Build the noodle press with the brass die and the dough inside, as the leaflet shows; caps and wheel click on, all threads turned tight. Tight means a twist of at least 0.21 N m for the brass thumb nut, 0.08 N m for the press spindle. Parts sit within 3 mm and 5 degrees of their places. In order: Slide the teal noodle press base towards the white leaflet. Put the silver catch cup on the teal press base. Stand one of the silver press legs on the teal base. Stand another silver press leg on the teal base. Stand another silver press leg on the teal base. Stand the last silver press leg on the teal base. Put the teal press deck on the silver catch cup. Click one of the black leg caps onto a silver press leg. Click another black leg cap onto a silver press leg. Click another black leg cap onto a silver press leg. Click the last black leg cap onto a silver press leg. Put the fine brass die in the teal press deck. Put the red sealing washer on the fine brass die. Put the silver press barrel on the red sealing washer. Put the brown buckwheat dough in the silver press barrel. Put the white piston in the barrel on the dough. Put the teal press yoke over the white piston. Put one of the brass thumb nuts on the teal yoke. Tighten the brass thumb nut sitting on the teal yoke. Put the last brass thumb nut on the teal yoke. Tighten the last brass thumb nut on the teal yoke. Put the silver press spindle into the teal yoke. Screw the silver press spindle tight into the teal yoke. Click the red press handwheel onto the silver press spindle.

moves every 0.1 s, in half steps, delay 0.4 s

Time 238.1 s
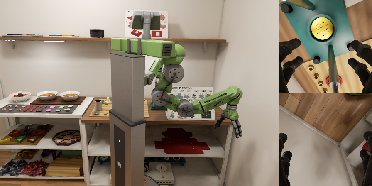C517 R646647530500600500440500580126t518426647i518574647m482574647r482426647e573610531 L550626719505600500463502407086t518551647i518449647m482449647r482552646e514593655

L395532522500482502500
L397538524500486502500
L401542524500488502500
L403542527500488504500
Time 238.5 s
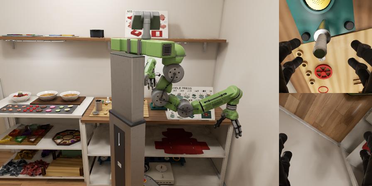C517 R646647530500600500440500580126t518426647i518574647m482574647r482426647e573610531 L532631722503600500476500403086t518551647i518449647m482449647r482552646e508596654

L403542529502488502500
L403542529502490502500
L401544526502490502500
L403542529502492502500
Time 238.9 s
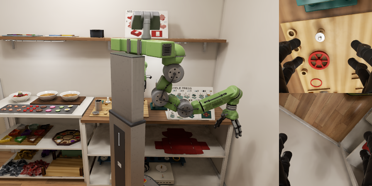C517 R646647530500600500440500580126t518426647i518574647m482574647r482426647e573610531 L508640728502600499488499401086t518551647i518449647m482449647r482552646e498603657

L403542529502494502500
L403542529502494502500
L403542527502494502500
L403542527502496500500
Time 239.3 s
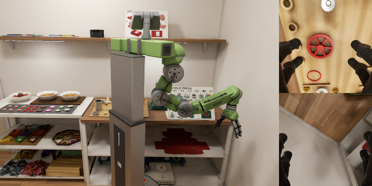C517 R646647530500600500440500580126t518426647i518574647m482574647r482426647e573610531 L488649734501600499496499400086t518551647i518449647m482449647r482552646e490608661

L403542527502496500500
L403540527
L413536522
L430528515
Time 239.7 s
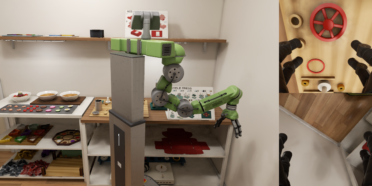C517 R646647530500600500440500580126t518426647i518574647m482574647r482426647e573610531 L467658740500600499500499400086t518551647i518449647m482449647r482552646e481608667

L455516508
L482504502
hold
hold
